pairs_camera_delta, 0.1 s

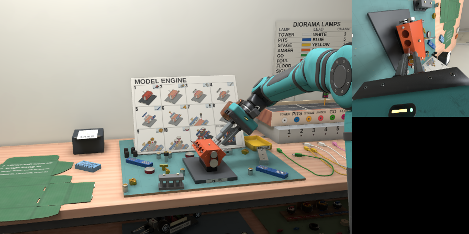R 157 76 1162, -69 73 5, -70 -64 -30, 15. Camera 473, -1 -97 -24

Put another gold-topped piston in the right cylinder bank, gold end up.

position x=-4 y=+4 z=+1 rotation rx=+0.0 ry=+0.0 rz=+0.1 grip=-7
